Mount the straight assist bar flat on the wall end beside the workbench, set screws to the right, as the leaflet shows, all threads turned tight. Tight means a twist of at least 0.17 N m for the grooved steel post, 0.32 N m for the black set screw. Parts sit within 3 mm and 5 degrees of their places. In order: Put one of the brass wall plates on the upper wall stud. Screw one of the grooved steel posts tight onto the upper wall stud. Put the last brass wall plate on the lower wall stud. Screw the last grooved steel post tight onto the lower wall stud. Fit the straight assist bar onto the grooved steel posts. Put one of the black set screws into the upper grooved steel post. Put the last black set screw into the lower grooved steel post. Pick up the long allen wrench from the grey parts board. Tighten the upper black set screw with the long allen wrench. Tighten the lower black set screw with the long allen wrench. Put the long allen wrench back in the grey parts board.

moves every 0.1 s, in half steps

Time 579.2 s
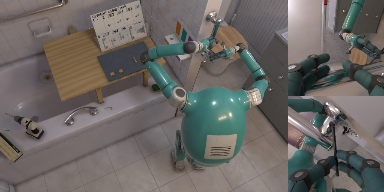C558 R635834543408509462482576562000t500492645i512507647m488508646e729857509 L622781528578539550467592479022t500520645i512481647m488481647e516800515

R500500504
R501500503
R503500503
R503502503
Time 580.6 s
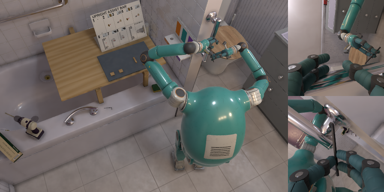C558 R638834544408510462482576562000t500492645i512507647m488508646e730856509 L622781526577540549467592478022t500520645i512481647m488481647e517798515

R548470479496492472500 L523514455474502521500
R549450456494490458500 L528522453462502538500
R547432431494494443500 L528528444460502555500
R537424411494500437500e548370490 L522534438464500561500
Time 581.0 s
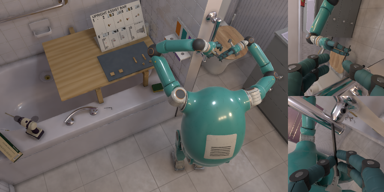C558 R648827538415529457497580559000t500492645i512507647m488508646e738839509 L627785517567564538449577462022t500520645i512481647m488481647e531785518

R520420400494506443500e537376483 L518534442469490559500
R507430401490510450500 L519532456475482550500
R499448409484512454500 L527528477480482537500
R489470422478512458500 L533526494487486525500
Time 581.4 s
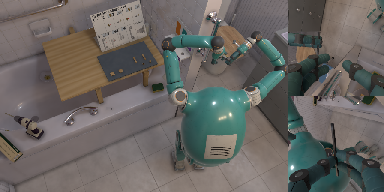C558 R652811515433561458538577552000t500492645i512507647m488508646e743815506 L631794505530593523428538441022t500520645i512481647m488481647e551772518

R478484439481510468500 L533518505493492512500
R471490455488508478500 L525510508
R470494472 L510504506500500500500
R477498484497502497500
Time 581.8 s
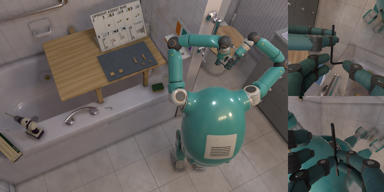C558 R647808504443569455554573543000t500492645i512507647m488508646e739809510 L636797506523595521428531438022t500520645i512481647m488481647e558772518

R488500493 L500500500
hold
hold
L506514502502500501500
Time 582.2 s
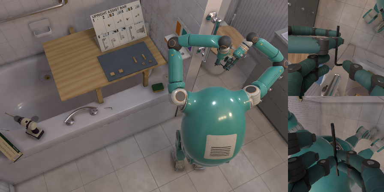C558 R645808503443569455555573542000t500492645i512507647m488508646e738809511 L636797506523595521428532438022t500520645i512481647m488481647e558772518

L508528506504500502500
L508534508
L508530508
L507526505
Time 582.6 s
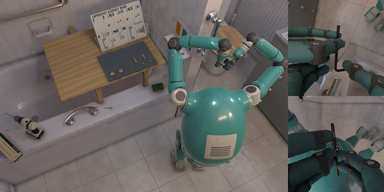C558 R645808504443568455554573542000t500492645i512507647m488508646e738809511 L638803508523595523428532438022t500520645i512481647m488481647e559774520

L505522504e499504502
L503514503
hold
hold
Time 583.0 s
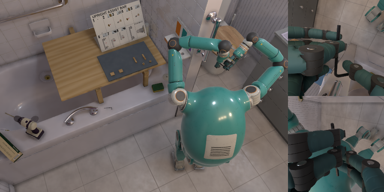C558 R645808504443568455554573542000t500492645i512507647m488508646e738809511 L638806508523595523428532438022t500520645i512481647m488481647e559775521

hold
Lt500495500i500505500m500505500
hold
Lt500495500i500505500m500505500
Lt500495500i500505500m500506500
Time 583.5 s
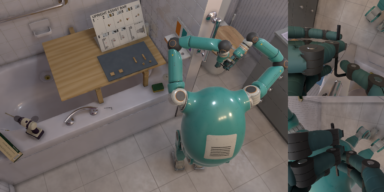C558 R645808504443568455554573542000t500492645i512507647m488508646e738809511 L638806508523595523428532438013t500515645i512485647m488485647e559775521

Lt500495500i500505500m500505500
Lt500495500i500505500m500506500
Lt500495500i500505500m500506500
Lt500497500i500505500m500506500
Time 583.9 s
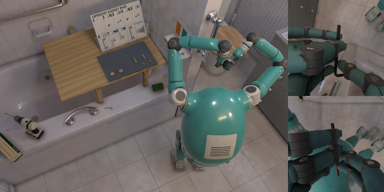C558 R645808504443568455554573542000t500492645i512507647m488508646e738809511 L638806508523595523428532438003t500511646i512491647m488490647e559775521

Lt500501500i500506500m500501500
Lt500495498i500503498m500504498
Lt500491496i500505497m500506497
Lt500487494i500507496m500509496
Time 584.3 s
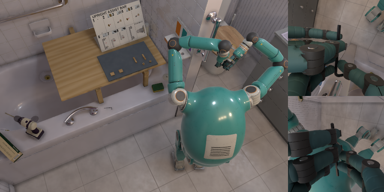C558 R645808504443568455554573542000t500492645i512507647m488508646e738809511 L638806508523595523428532438002t500511646i512492647m488492647e559775521

hold
Li500508497
Lm500509496
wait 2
Rt500514493i500486493m500488495
Rt500501500i500499500m500499500
Rt500499500i500501500m500501500
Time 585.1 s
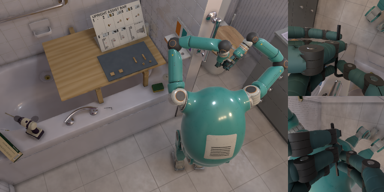C558 R645808504443568455554573542000t500491645i512508647m488509646e738809511 L638806508523595523428532438001t500510645i512492647m488492647e559775521

Rt500498500i500503500m500503500
Rt500497499i500503499m500503499
Rt500492499i500509499m500508499
Rt500489500i500511500m500510500
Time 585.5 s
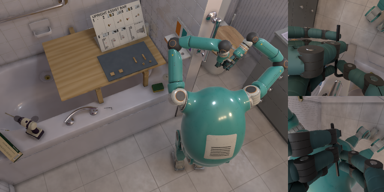C558 R645808504443568455554573542008t500487645i512512647m488513646e738809511 L638806508523595523428532438001t500510645i512492647m488492647e559775521

Rt500491500i500509500m500507501
hold
Rt500499500i500501500
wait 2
R505496504
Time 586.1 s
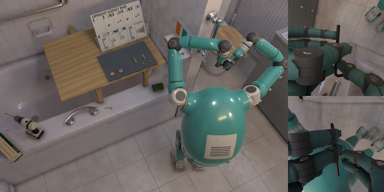C558 R645808504443568455554573542024t500479645i512520647m488520647e738809511 L638806508523595523428532438001t500510645i512492647m488492647e559775521

R511488509
R518478514
R522474516
R520476515
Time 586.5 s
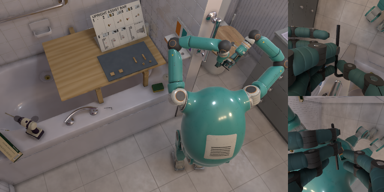C558 R648805506443568455554573542024t500479645i512520647m488520647e738808511 L638806508523595523428532438001t500510645i512492647m488492647e559775521

R517480511
R510488508
hold
R500500500
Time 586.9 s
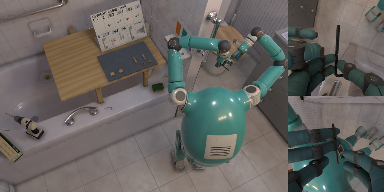C558 R651801508443568455554573542024t500479645i512520647m488520647e738807511 L638806508523595523428532438001t500510645i512492647m488492647e559775521

hold
hold
hold
R516506498e517498481 L485492494500498500500
R531510493 L467480491499494497500i500509496
